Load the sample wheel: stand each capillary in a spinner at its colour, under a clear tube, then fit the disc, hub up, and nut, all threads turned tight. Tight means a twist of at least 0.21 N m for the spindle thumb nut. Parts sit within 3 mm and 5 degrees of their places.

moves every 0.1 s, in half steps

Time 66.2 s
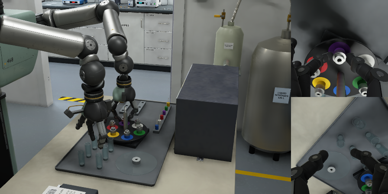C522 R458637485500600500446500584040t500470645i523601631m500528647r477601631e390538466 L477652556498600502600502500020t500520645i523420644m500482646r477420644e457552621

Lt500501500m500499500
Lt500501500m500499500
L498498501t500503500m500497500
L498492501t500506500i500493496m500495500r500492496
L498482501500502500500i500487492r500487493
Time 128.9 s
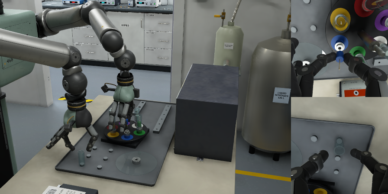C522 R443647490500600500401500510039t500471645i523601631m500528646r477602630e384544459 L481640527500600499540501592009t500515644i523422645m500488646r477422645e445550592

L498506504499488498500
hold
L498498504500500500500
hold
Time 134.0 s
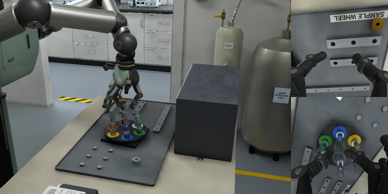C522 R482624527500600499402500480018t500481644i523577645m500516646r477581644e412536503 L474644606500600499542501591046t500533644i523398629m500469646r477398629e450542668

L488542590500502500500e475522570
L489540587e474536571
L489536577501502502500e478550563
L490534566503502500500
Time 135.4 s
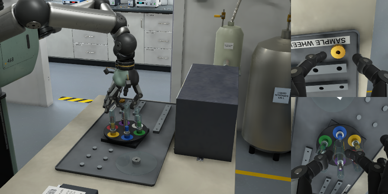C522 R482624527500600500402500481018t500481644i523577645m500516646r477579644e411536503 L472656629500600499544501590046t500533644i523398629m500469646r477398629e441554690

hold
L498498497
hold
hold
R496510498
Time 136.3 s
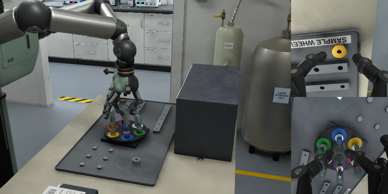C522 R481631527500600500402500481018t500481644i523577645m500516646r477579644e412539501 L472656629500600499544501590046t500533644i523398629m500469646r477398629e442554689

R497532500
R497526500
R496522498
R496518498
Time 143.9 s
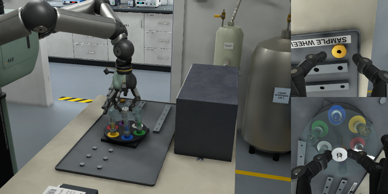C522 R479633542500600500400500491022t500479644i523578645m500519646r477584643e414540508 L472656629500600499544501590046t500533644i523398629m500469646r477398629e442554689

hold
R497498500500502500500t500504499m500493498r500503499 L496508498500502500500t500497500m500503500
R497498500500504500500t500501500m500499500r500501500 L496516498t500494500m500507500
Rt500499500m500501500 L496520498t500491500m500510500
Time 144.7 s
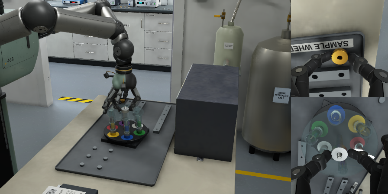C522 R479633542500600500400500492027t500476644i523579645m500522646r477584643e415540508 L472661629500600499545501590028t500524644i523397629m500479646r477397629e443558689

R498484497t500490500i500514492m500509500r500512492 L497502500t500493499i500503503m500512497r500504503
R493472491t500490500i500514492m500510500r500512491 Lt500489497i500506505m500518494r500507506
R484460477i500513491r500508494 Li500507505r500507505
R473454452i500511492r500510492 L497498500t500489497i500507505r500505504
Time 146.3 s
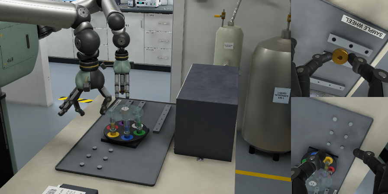C522 R454615495500600500400500490049t500466644i523598633m500532646r477600631e385526470 L474637601500600499493501600024t500523644i523420644m500481646r477411640e450543669

L505470425500464500500e513462422
Ri500504496 L506470422500464500500e511470423
L506472422499462498500e513486425
L504474421499462498500e511494426
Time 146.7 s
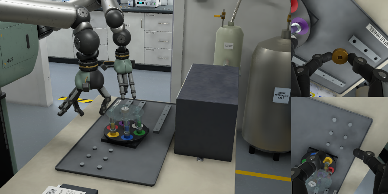C522 R454615495500600500400500491049t500466644i523598633m500532646r477600631e385526470 L475631583500600499465501594024t500523644i523422644m500481646r477411640e453537653

R498500501 L504478421500464500500e504486421
Ri500504496 L506480422500464500500e499480417
L507478421499462498500e498488418
L506480422499464498500e497500421
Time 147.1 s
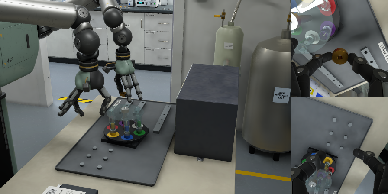C522 R454615495500600500400500491049t500466644i523598634m500532646r477600631e385526470 L477626565500600500440500580024t500523644i523422644m500481646r477411640e453534635

L504482421499464498500e491498416
Ri500504496 L504486421499464498500e486494413
L505488425499464498500e485504415
L504492436500464500500e489516427
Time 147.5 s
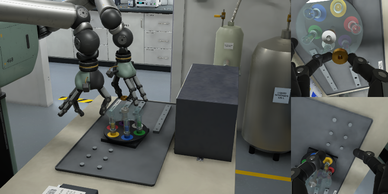C522 R454615495500600500400500491049t500466644i523597634m500532646r477600631e385526470 L478624548500600500420500560024t500523644i523422644m500481646r477411640e450533617

L504498449498464501500e492520441
L503502468499470498500
Ri500504497 L500506487499476498500
L499504498499488498500
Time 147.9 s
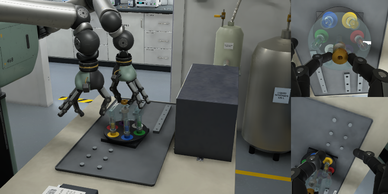C522 R454615495500600500400500491049t500466644i523598633m500532646r477600631e385526470 L479625541500600499409500542024t500523644i523422644m500481646r477411640e449536609

hold
Ri500504496 L497498502500500500500
hold
Ri500504497
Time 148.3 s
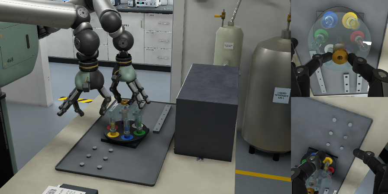C522 R454615495500600500400500491049t500466644i523599632m500532646r477600631e385526470 L479625541500600500409500542024t500523644i523422644m500481646r477411640e449537609

Ri500503498
Ri500503497
R498498504 L498498504
R499498506 L499498506
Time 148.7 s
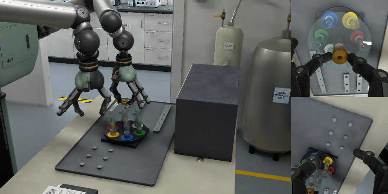C522 R454615495500600500400500491049t500466644i523600631m500532646r477600631e385526470 L479625541500600500409500542024t500523644i523422644m500481646r477411640e449537609

Ri500503497 L499498506
hold
hold
L497506502498500501500
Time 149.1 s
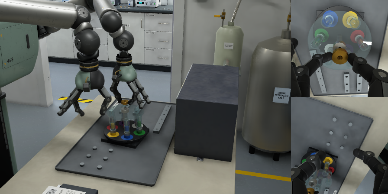C522 R454615495500600500400500491049t500466644i523600632m500532646r477600631e385526470 L479625542500600499409500542024t500523644i523422644m500481646r477411640e449537609

L498514501
L500514503
R500498503 L500508503
L497504502
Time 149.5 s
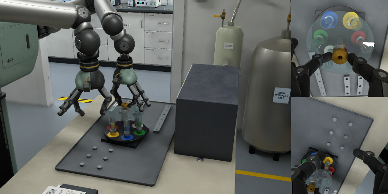C522 R454615495500600500400500491049t500466644i523600632m500532646r477600631e385526471 L480628542499600499409500542024t500523644i523422644m500481646r477411640e450538609

L497502502
hold
L498500504
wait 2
L497500502500522500500
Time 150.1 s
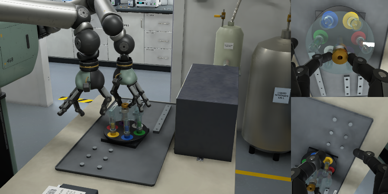C522 R454615495500600500400500491049t500466644i523600632m500532646r477600631e385526471 L479628542499600499409500542024t500523644i523422644m500481646r477411640e450539609

L497500502500548500500
L498500504500574500500e489484493
L498500504500592500500
L498500504500600500500
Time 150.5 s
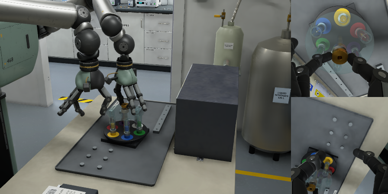C522 R454615495500600500400500491049t500466644i523600632m500532646r477600631e385526471 L479628541499600499443500582024t500522644i523422644m500481646r477411640e448535608

L498500504497604500500e484476489
L499500506497604500500
L499500506500604500500e490490490
L501500504500604500500e498504491
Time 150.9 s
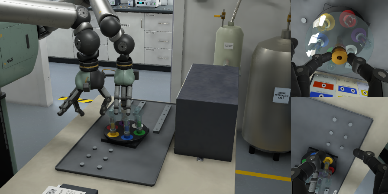C522 R454615495500600500400500491049t500466644i523600632m500532646r477600631e385526471 L479628542499600499519501598024t500522644i523422644m500480646r477411640e445530607

L500500503499604498500e501504494
L500500503499604498500e500504497
L500500503499604498500e502506496
L500500503500606500500e502506496
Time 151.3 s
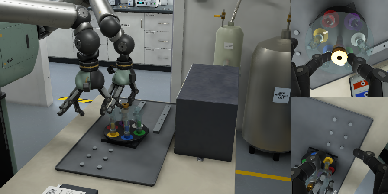C522 R454615495500600500400500491049t500466644i523600632m500532646r477600631e385526471 L479628541499600499583501556024t500522644i523422644m500480646r477411640e445530607

L501500504500606500500e501504494
L501500504499606498500e499502496
L500500503499602498500e500504497
L500500503499604498500e501506494
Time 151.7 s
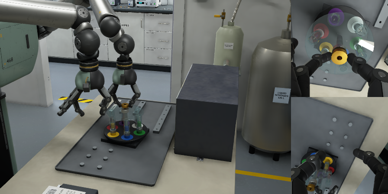C522 R454615495500600500400500491049t500466644i523600632m500532646r477600631e385526471 L479628542499600499598500478024t500522644i523422644m500480646r477411640e445530607

L500500503500604500500e499504496
L500500503500604500500e501506494
L500500503499604498500e502506496
L500500503499606498500e500504497
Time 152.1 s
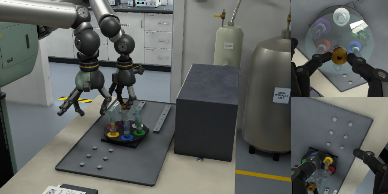C522 R454615495500600500400500491049t500466644i523600632m500532646r477600631e385526471 L479629542499600499553500415024t500522644i523422644m500480646r477411640e445530607

L500500503499604498500e499502496
L500500503499604498500e499502496
L500500503500604500500e500504497
L500500503500606500500e502506496
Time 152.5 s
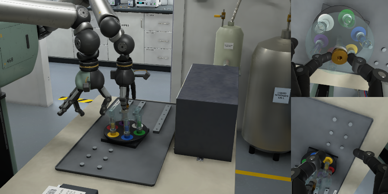C522 R454615495500600500400500491049t500466644i523600632m500532646r477600631e385526471 L479629542499600499476499403024t500522644i523422644m500480646r477411640e444530607

L500500503499604498500e500504497
L500500503499606498500e499502496
L500500503500604500500
L500500503500604500500
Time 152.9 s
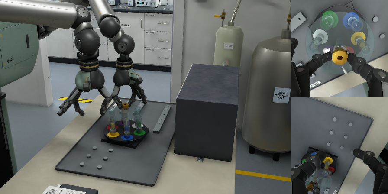C522 R454615495500600500400500491049t500466644i523600632m500532646r477600631e385526471 L479629542499600499414499449024t500522644i523422644m500481646r477411640e443529606

L500500503499598498500t500489496i500501501m500515495
L500500503497560500500
L498500504498520501500
hold
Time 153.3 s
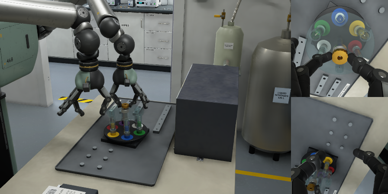C522 R454615495500600500400500491049t500466644i523600632m500532646r477600631e385526471 L479629542499600498400499494024t500522644i523422645m500481646r477411640e441526605

hold
L500500503500498500500t500492497m500512496
L500500503500496500500t500497499m500504499
L498500504500494500500t500501500m500499500
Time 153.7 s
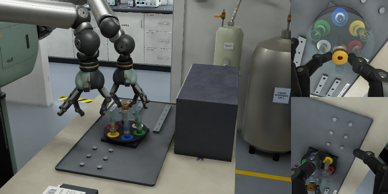C522 R454615495500600500400500491049t500466644i523600632m500532646r477600631e385526471 L479629542499600499400499493025t500523644i523423645m500481646r477411640e441526605

L498500504500490500500
L500500503500478500500m500499500
L498500501500460500500t500501500
L498500501500430500500t500503500m500497500
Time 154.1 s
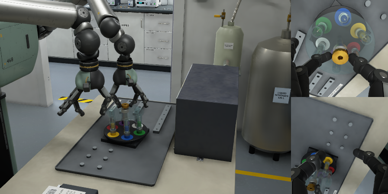C522 R454615495500600500400500491049t500466644i523600632m500532646r477600631e385526471 L479629542499600499403499475028t500525645i523423645m500479646r477411640e442527606

L500500503500404500500
L500498503500392500500i500497498m500497500r500498499
L497498502501392502500i500487493m500498500r500493495
L497498502501390502500i500486492m500498500
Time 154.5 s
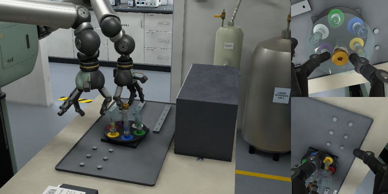C522 R454615495500600500400500491049t500466644i523600632m500532646r477600631e385526471 L480629542499600499449498414034t500527645i523419643m500476646r477409638e446532608

L497498502500392500500i500486492
L497498502500388500500i500488492r500496496
L497498502501392502500i500490493r500496496
L498498501501390502500i500493494e504514492
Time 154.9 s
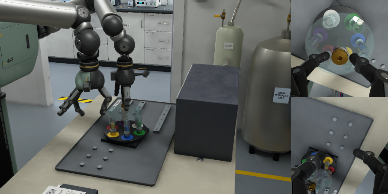C522 R454615495500600500400500491049t500466644i523600632m500532646r477600631e385526471 L479629542499600498530499405035t500527645i523402633m500474646r477405636e450539610

L498500501502392499500i500496496e495498491
L496498501502392499500i500498498e498502494
L497498502500390500500i500498498e501506494
L500498503500390500500e499502496
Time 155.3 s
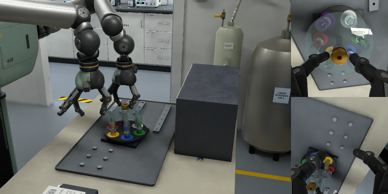C522 R454615495500600500400500491049t500466644i523600632m500532646r477600631e385526471 L479629542500600499590500457035t500527645i523401632m500474646r477405636e450538609

L498500504500390500500e501504494
L497498502500392500500e499504493
L497498502501390502500i500497498e498502494
L498498501500392500500e499504496
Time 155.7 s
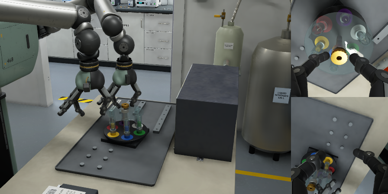C522 R454615495500600500400500491049t500466644i523600632m500532646r477600631e385526471 L479629542499600499592501538035t500527645i523402633m500474646r477405636e450538609

L500498503500390500500i500496496e500506497
L498500504500392500500i500497497e499502496
L498498504500390500500e500504497
L497498502500390500500e501506494
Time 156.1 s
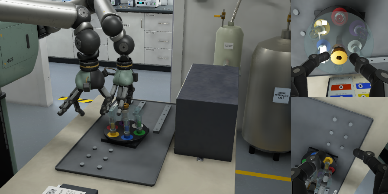C522 R454615495500600500400500491049t500466644i523600632m500532646r477600631e385526471 L479629542500600499533501594035t500527645i523398629m500474646r477405636e450538609

L498498501498392501500e499502493
L498498501498392501500e501504494
L498498504500390500500e499502496
L498500504500392500500e498500494
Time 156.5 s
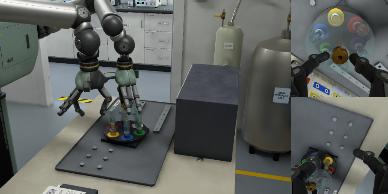C522 R454615495500600500400500491049t500466644i523600632m500532646r477600631e385526471 L480629542499600499452501588035t500527645i523398629m500474646r477405636e450538609

L497498502500392500500
L497498502500392500500e509522498
L498500504500400500500e506516498
L497500502500438500500
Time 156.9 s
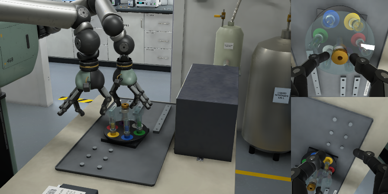C522 R454615495500600500400500491049t500466644i523600632m500532646r477600631e385526471 L479629542500600499403500526035t500527645i523398629m500474646r477405636e451541610

L498498501500480500500
hold
hold
L498500504500502500500t500499500m500501500r500492493
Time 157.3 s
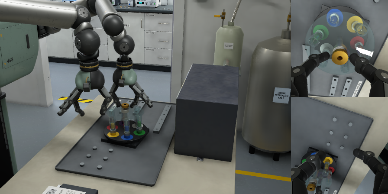C522 R454615495500600500400500491049t500466644i523600632m500532646r477600631e385526471 L479629542500600499401500517035t500527645i523398629m500474646r477405636e451541609

L498500504500504500500t500496500m500504500
L497498502500506500500
L497498502500510500500t500496500m500504500
L497498502500524500500t500496500m500504500
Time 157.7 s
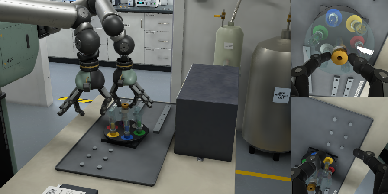C522 R454615495500600500400500491049t500466644i523600632m500532646r477600631e385526471 L479629542499600499402500522028t500524645i523398629m500478646r477401632e451541609

L500498503498542501500t500500501m500501500
L500498503497570500500t500496499i500502502m500507498r500498498e491482492
L498498504499596498500t500491497i500506505m500513495r500501501
L497498502499608498500t500488496m500516494r500505504
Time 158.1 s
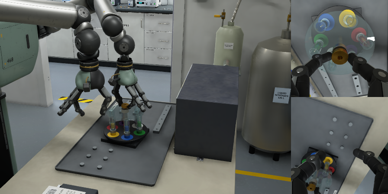C522 R454615495500600500400500491049t500466644i523600632m500532646r477600631e385526471 L479629542499600499426500567024t500522645i523400631m500480646r477402633e449537609

L497498502500610500500i500506505r500506505e485478487
L498498504500608500500i500506505m500516494r500506505
L498498504500608500500i500507505r500506504
L498498504499608498500i500507505m500517494
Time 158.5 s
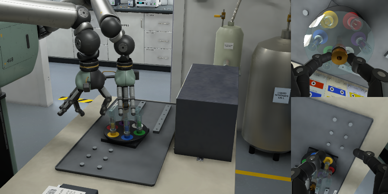C522 R454615495500600500400500491049t500466644i523600632m500532646r477600631e385526471 L479629542499600499500501600023t500521644i523407637m500481646r477409639e446532607

L498498504499610498500i500507504e494494492
L498498504500606500500i500507504e498504494
L498498504500608500500e499504493
L498498504500608500500i500506503e501504494
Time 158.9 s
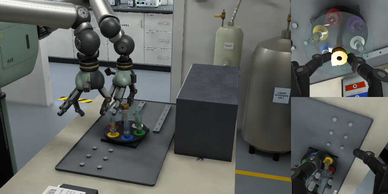C522 R454615495500600500400500491049t500466644i523600632m500532646r477600631e385526471 L479629541499600499573501568023t500521644i523415642m500481646r477415643e445530607

L498498504500612500500e501504494
L498498504500608500500i500504502e499504496
L499498506499610498500i500504502e500504497
L499498506499610498500e500504497
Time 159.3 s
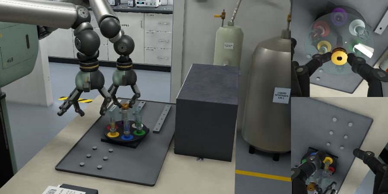C522 R454615495500600500400500491049t500466644i523600632m500532646r477600631e385526471 L479629541499600499600500491023t500521644i523420644m500481646r477415643e445530607

L499498506500610500500e502506496
L501498504500610500500e501504494
L501498504499610498500e499502496
L501498504499610498500e499502496
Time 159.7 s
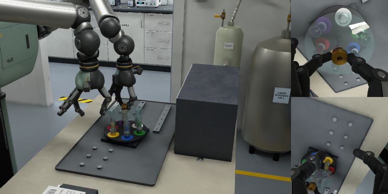C522 R454615495500600500400500491049t500466644i523600632m500532646r477600631e385526471 L479629541499600499560499420023t500521644i523422645m500481646r477415643e445530607

L501498504500608500500e501504494
L501498504500608500500e501504494
L501498504499610498500e502506499
L500498503499610498500e500504497
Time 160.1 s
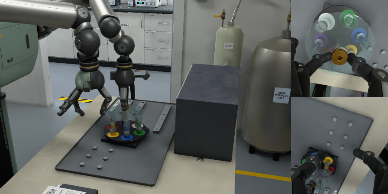C522 R454615495500600500400500491049t500466644i523600632m500532646r477600631e385526471 L479629542499600499481499402023t500521644i523422645m500481646r477415643e445530607

L500498503499608498500e499502496
L500498503500610500500e501504494
L500498503500608500500
L500498503500608500500
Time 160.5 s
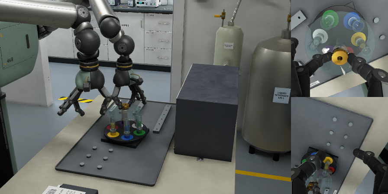C522 R454615495500600500400500491049t500466644i523600632m500532646r477600631e385526471 L479629542499600499415499447023t500522645i523422645m500482646r477415643e444529606

R497498502 L500498503499602498500
L500498503497562500500
L498498504498522501500
hold
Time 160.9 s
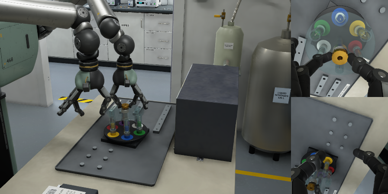C522 R454615495500600500400500491049t500466644i523600632m500532646r477600631e385526471 L479629542499600499400499494023t500522645i523422645m500482646r477415643e441526605

hold
L498498504500498500500t500491497m500512496r500497498
L500498503500496500500t500497499m500504499r500499499
L500498503500494500500t500501500m500499500r500499500
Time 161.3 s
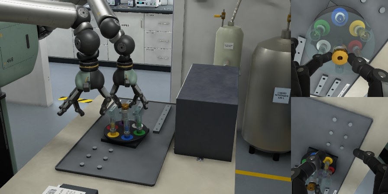C522 R454615495500600500400500491049t500466644i523600632m500532646r477600631e385526471 L479629542499600499400499493023t500522645i523422645m500481646r477416643e441526605

L498498504500492500500
L497498502500478500500t500501500m500499500r500498499
L498500501500458500500
L498500501500430500500t500503500i500496498m500496500r500497498
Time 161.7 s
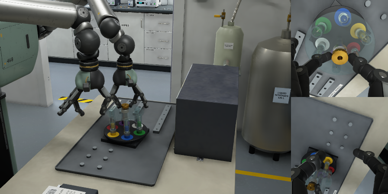C522 R454615495500600500400500491049t500466644i523600632m500532646r477600631e385526471 L479629542499600499403499475027t500524645i523422645m500480646r477415643e442527606

L497498502500404500500t500504500m500496500r500497498
L498498504500394500500i500496498
L498500504500392500500t500501500i500493496r500494496
L498498501500392500500i500487492m500499500
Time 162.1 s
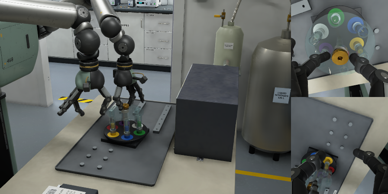C522 R454615495500600500400500491049t500466644i523600632m500532646r477600631e385526471 L479629542499600498449498414034t500527645i523417643m500476646r477414642e447533608

L498498501501392502500i500487491m500499500r500490493
L497498502501390502500i500488491
L497500502500390500500i500491493m500499500r500489491
L497500502500390500500t500501500e506516498
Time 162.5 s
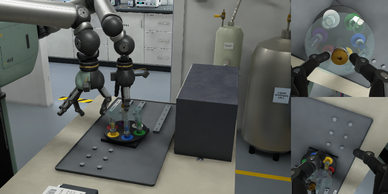C522 R454615495500600500400500491049t500466644i523600632m500532646r477600631e385526471 L479629542499600498530499405034t500527645i523402633m500475646r477405635e450539610

L500498503500392500500r500493494e497500490
L498496501500390500500i500497498r500493494e498502491
L497498502501390502500e498504491
L497500502501390502500r500497497e497500490
